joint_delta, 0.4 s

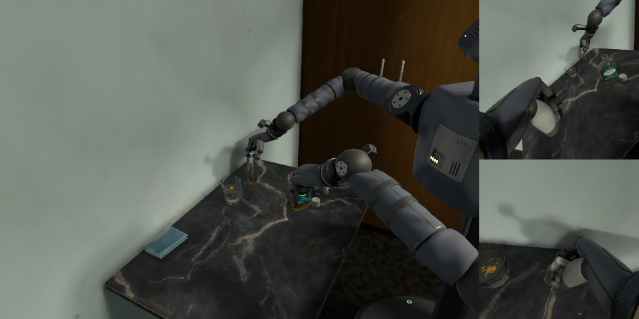R joints 34 92 -57 100 43 -47 108, 489 -588 862, 33 15 -93, 41 -91 0, 17, tips 15 31 124, 21 64 126, 3 62 125, -12 57 122, -28 59 109. L joints 76 28 -71 109 -105 55 -161, 475 -73 1008, -1 -26 -96, -45 86 -23, 0, tips 21 -44 80, 17 -48 124, 6 -44 75, -10 -40 66, -22 -38 60. Torso joints 656. Camera 819 651 1542, -19 -86 -47, -97 24 -5

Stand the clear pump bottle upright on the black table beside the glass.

R500499500500500500500511t500494500i500507500m500507500r500508500l500508500 Lt500500500i499501500m500500501r500500500l500500501
